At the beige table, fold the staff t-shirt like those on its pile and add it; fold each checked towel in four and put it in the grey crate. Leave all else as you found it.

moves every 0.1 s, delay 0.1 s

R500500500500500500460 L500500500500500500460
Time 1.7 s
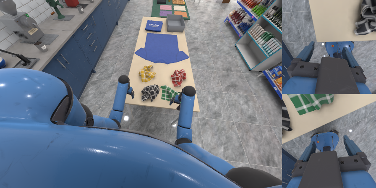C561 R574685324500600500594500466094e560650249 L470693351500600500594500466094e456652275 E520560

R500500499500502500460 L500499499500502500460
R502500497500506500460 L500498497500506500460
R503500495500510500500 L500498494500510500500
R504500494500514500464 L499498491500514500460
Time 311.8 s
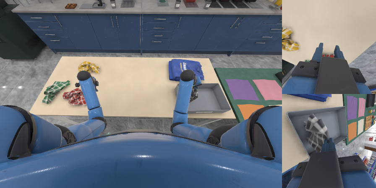C562 R605653343564575515577436497005e558650267 L402678356488597521514523404040e436648273 E500562

hold
hold
R501500500
R506501500499500502500
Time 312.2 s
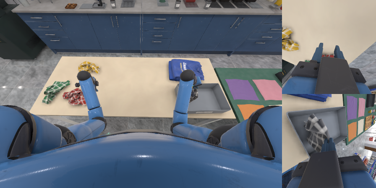C562 R605653343564575515577436497005e558650267 L402678356488597521514523404040e436648273 E500562

R513503500498501505500
R522506499497501507500
R528508499496501509500
R530508499495501510500
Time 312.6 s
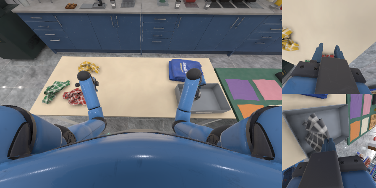C562 R612655343557581511582443498005e561649270 L402678356488597521514523404040e436648273 E500562

R529508499495501510500
R527512499496500510500
R526516499497500510500
R525517499498500509500
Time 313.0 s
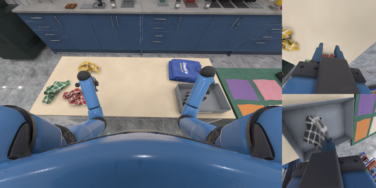C562 R625661343543590505590456501005e568646276 L402678356488597521514523404040e436648273 E500562

R524517499498500509500
R524518500498501509500
R525519500498501509500
R524519499499500508500
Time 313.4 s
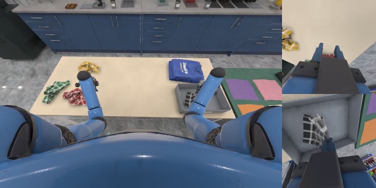C562 R636669343530595501595470501005e577643280 L402678356488597521514523404040e436648273 E500562

R523520499499500507500
R522522499500500505500
R521522499500500504500
R520523500500500503500
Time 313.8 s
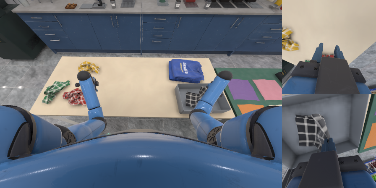C562 R646679343520598499598480502005e584639282 L402678356488597521514523404040e436648273 E500562

R520524500501500503500
R521523499501500504500
R520523499500500503500
R519525500
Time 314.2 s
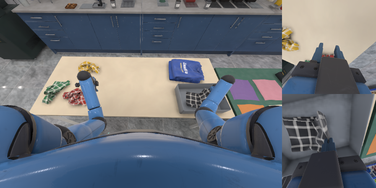C562 R656689342515599499599485501005e591635284 L402678356488597521514523404040e436648273 E500562

R518527500501500500500
R517526500
R516525500
R513521500
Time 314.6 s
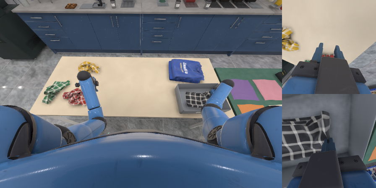C562 R664702343514599500599486501005e598629287 L402678356488597521514523404040e436648273 E500562

R509515500
R505507500
hold
hold
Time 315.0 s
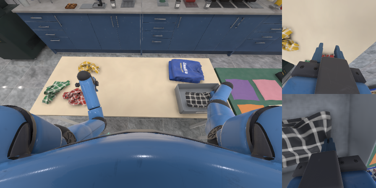C562 R667707343514599500599486501005e604622291 L402678356488597521514523404040e436648273 E500562

hold
hold
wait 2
R500500501
hold
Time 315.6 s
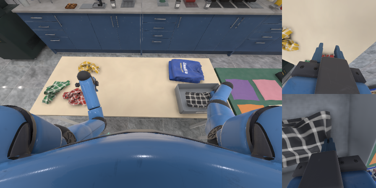C562 R667707343514599500599486501005e604622291 L402678356488597521514523404040e436648273 E500562

hold
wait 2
R500500499500500501500
R500501499
R502503500
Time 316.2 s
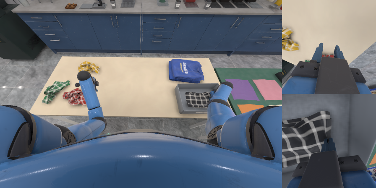C562 R667707343514599500599486501005e604622291 L402678356488597521514523404040e436648273 E500562

R502503500
R501501500
hold
hold
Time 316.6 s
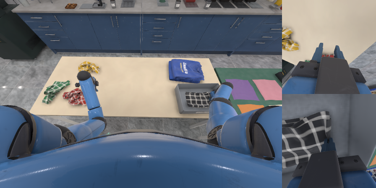C562 R668708343513599500599487501005e606619292 L402678356488597521514523404040e436648273 E500562

hold
R501499500500500499526
R503499500
R503499500500500499500
R504498499
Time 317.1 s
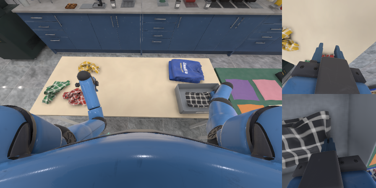C562 R668708343514599500599486501005e606619293 L402678356488597521514523404040e436648273 E500562

R506498499499500498500
R510496500500500496500
R511496500500500495500
R510497499500500495500
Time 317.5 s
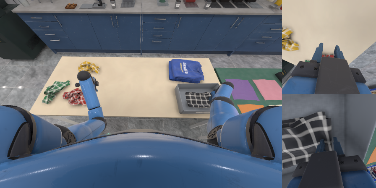C562 R671707343518598500598482501031e607618293 L402678356488597521514523404040e436648273 E500562

R506498500
R502499500
hold
hold
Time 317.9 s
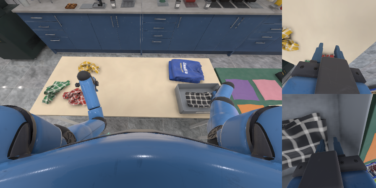C562 R674707343522598500598478501031e607618293 L402678356488597521514523404040e436648273 E500562

R500489500
R498477500500502501500
R493469499501505501500
R488467499503507500500
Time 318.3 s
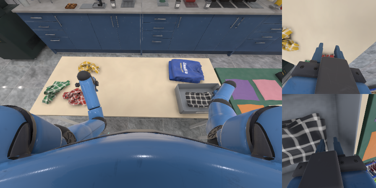C562 R674702343522598499598478500031e605622291 L402678356488597521514523404040e436648273 E500562

R480474499504511499500
R475483499504514499500
R473488499505514498500
R473488500505515498500
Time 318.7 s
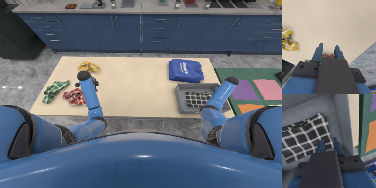C562 R666690342523597501596478484031e596632285 L402678356488597521514523404040e436648273 E500562

R472488500505515499500
R473487499505515498500
R473487498505515498500
R473488499505514498500
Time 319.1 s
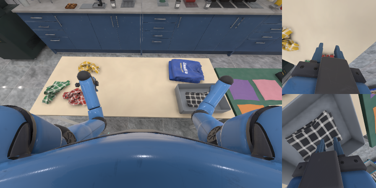C562 R654684342527596504589477461031e586639280 L402678356488597521514523404040e436648273 E500562

R473489499504514499500
R473491499504514501500
R474496499504513504500
R474500498504513507500
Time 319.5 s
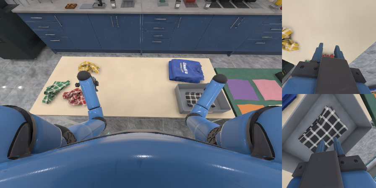C562 R642679342529595505577479440031e579643277 L402678356488597521514523404040e436648273 E500562

R474502498504513508500
R473502498504513508500
R473501499504513508500
R473502499504512508500
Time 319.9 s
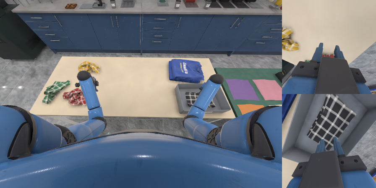C562 R630679341520598506565491425031e575645274 L402678356488597521514523404040e436648273 E500562

R474502499504512508500
R474501499504513508500
R473501499505513508500
R473502499505512508500
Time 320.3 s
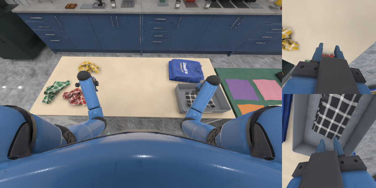C562 R618680340510599509549503413031e572647271 L402678356488597521514523404040e436648273 E500562

R474501499504512508500
R475501499504512508500
R480501499503510507500
R486501499502507505500
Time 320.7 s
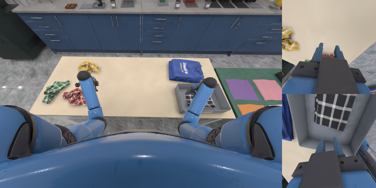C562 R606681340500599515531514406031e568649266 L402678356488597521514523404040e436648273 E500562

R492500500
R498500500501501501500
R500500500
hold
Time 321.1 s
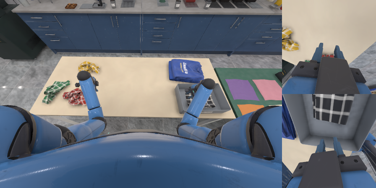C562 R602681340497598517524518404031e566650265 L402678356488597521514523404040e436648273 E500562

R501499500500499500510
R506499500499496499500
R512500500499493497500
R519500501498490496500
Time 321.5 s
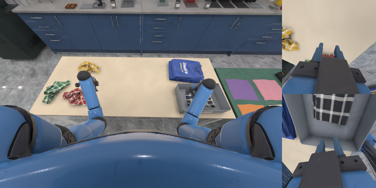C562 R603681340496599517526517405039e567650265 L402678356488597521514523404040e436648273 E500562

R525500501498487496500
R527500501498485495500
R527500501497485495500
R527500501497485495500
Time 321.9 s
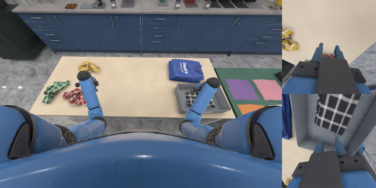C562 R613681340500599514545512412041e571648269 L402678356488597521514523404040e436648273 E500562

R527499501498485495500
R527499501498485494500
R527500501497485494500
R527499501498485495500
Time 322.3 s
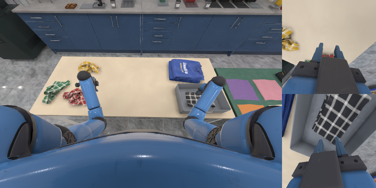C562 R625681341505599510565505424041e576645274 L402678356488597521514523404040e436648273 E500562

R527499501498485495500
R526503501498485497500
R526505501498485499500
R525507500498484500500
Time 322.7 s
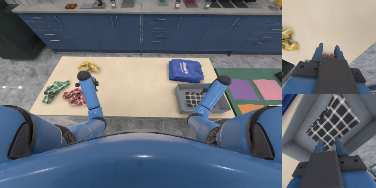C562 R638682342509599509581498442041e582642277 L402678356488597521514523404040e436648273 E500562

R525509500499484500500
R525509500499484501500
R524509500499484501500
R525509499499485501500
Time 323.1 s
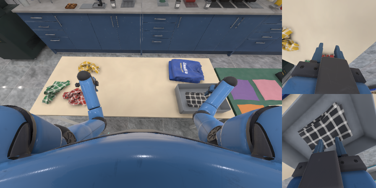C562 R649686342506600508593498464041e590637281 L402678356488597521514523404040e436648273 E500562

R525509500498485501500
R525509500498484501500
R524509500499484501500
R520506500499488501500
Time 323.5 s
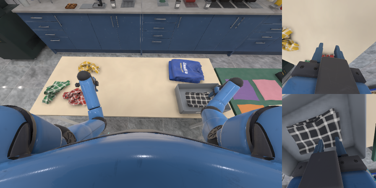C562 R660690342502600506599499488041e600630285 L402678356488597521514523404040e436648273 E500562

R514504500499492500500
R507502499500496500500
hold
hold
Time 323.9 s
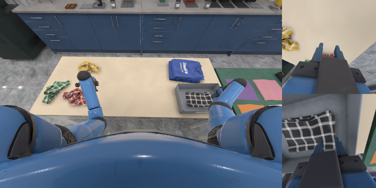C562 R666693342499600505600501502041e606623288 L402678356488597521514523404040e436648273 E500562

hold
L500500500
R500505500e499506500 L500505500e500505500
R500513500e499514500 L500513500e500514500
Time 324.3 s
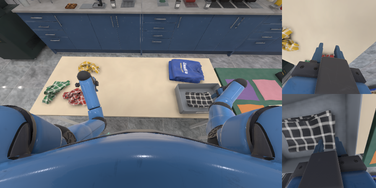C562 R667693342500600505600500501041e606623288 L402678356488597521514523404040e436648273 E500562

R500519500e499520500 L500519500e500520500
R500520500e500521500 L500520500e500521500
R500516500e500518500 L500516500e500517500
R500508500e499510500 L500509500e500510500
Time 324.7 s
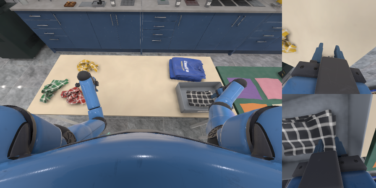C562 R666693342500600505600500501041e606623288 L402679356488597521514523404040e436648273 E500562

L500502499
hold
hold
hold
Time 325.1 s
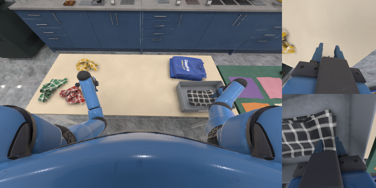C562 R666692342500600505600500501041e606623288 L402678356488597521514523404040e436648273 E500562

R502503500499499498500
R503506500499499497500
R504509500499500497500
R505512500499500496500
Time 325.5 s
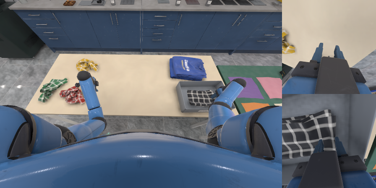C562 R667694342502600505600498502041e606623288 L402678356488597521514523404040e436648273 E500562

R504513500499500497500
R501514500
R500511500
R499507500
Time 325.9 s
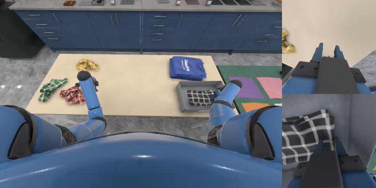C562 R669700342506600503600494502041e607621290 L402678356488597521514523404040e436648273 E500562

R500503500
hold
hold
hold
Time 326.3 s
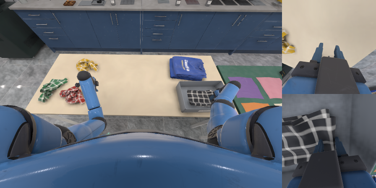C562 R669701342506600503600494502041e608620290 L402678356488597521514523404040e436648273 E500562

R500502500500500500497
hold
hold
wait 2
R500502499500500500497
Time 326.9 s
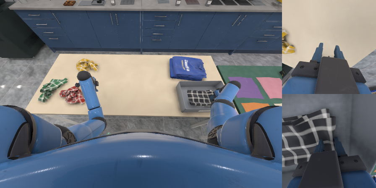C562 R669701342505600503600494502038e608620290 L402678356488597521514523404040e436648273 E500562

hold
R500502500500500500497
hold
R500502499500500500497
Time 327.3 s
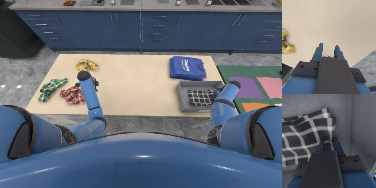C562 R669701342505600503600495502032e608620290 L402678356488597521514523404040e436648273 E500562

hold
R499502499500500500497
hold
R500502500500500500497
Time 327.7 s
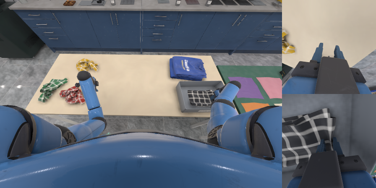C562 R669701342505600503600495502028e608620290 L402678356488597521514523404040e436648273 E500562

hold
R500502499500500500497
hold
R499502499500500500497
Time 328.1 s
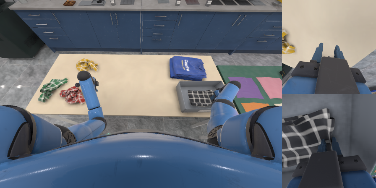C562 R669701342505600503600495502023e608620290 L402678356488597521514523404040e436648273 E500562

hold
R499501499500500500497
hold
R500502500500500500497
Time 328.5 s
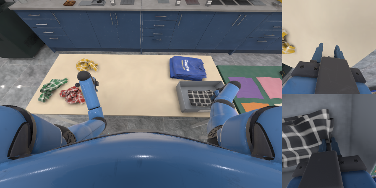C562 R669701342505600503600495502018e607620290 L402678356488597521514523404040e436648273 E500562

hold
R499501499500499500497
hold
R500501500500500500497
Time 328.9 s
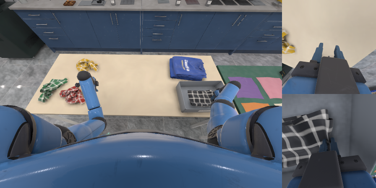C562 R669701342506600503600494502014e607620290 L402678356488597521514523404040e436648273 E500562

hold
R499501500500500500497
hold
R499501499500500500497
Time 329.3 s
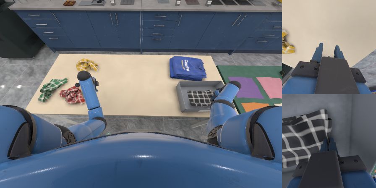C562 R669701342506600503600494502010e607620290 L402678356488597521514523404040e436648273 E500562

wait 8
R499501500
hold
hold
hold
hold
hold
R498502499
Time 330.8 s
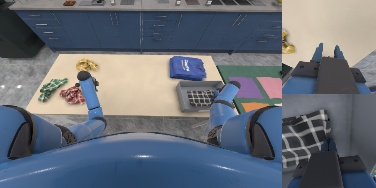C562 R668701342506600503600494502008e607621290 L402678356488597521514523404040e436648273 E500562

hold
hold
hold
R499501500
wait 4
R499502500
hold
hold
hold
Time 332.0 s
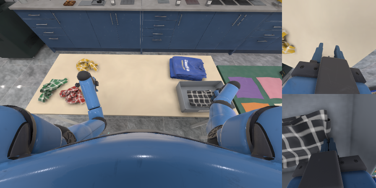C562 R668701342506600503600494502008e607621290 L402678356488597521514523404040e436648273 E500562

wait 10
R495490500
R491481500
R494486500
hold
